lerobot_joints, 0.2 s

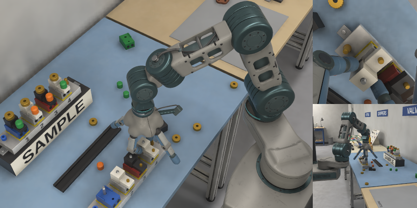R joints 38 -85 15 109 0 55 -43, 435 164 85, 0 0 -100, -1 100 0, 32, tips 0 -26 157, 112 0 148, 0 26 157, -112 0 148. Torso joints 576. Base. Camera -19 742 1149, 37 -52 -77, -82 -57 0
{"j1.pos": 37.7, "j2.pos": -85.4, "j3.pos": 15.5, "j4.pos": 109.4, "j5.pos": 0.4, "j6.pos": 55.1, "j7.pos": -43.2, "grip.pos": 20, "thumb_x.pos": 0.0, "thumb_y.pos": -25.6, "thumb_z.pos": 156.8, "index_x.pos": 112.3, "index_y.pos": 0.0, "index_z.pos": 147.9, "middle_x.pos": 0.0, "middle_y.pos": 25.5, "middle_z.pos": 156.9, "ring_x.pos": -112.2, "ring_y.pos": 0.0, "ring_z.pos": 148.0, "t1.pos": 575.5, "forward.pos": 0.0, "left.pos": 0.0, "turn_left.pos": 0.0}

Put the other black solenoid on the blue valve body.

{"j1.pos": 37.7, "j2.pos": -85.4, "j3.pos": 15.5, "j4.pos": 109.4, "j5.pos": 0.4, "j6.pos": 55.1, "j7.pos": -43.2, "grip.pos": 22, "thumb_x.pos": 0.0, "thumb_y.pos": -26.8, "thumb_z.pos": 156.8, "index_x.pos": 118.3, "index_y.pos": 0.0, "index_z.pos": 142.9, "middle_x.pos": 0.0, "middle_y.pos": 26.8, "middle_z.pos": 156.8, "ring_x.pos": -118.2, "ring_y.pos": 0.0, "ring_z.pos": 143.0, "t1.pos": 575.6, "forward.pos": 0.1, "left.pos": 0.0, "turn_left.pos": 0.0}
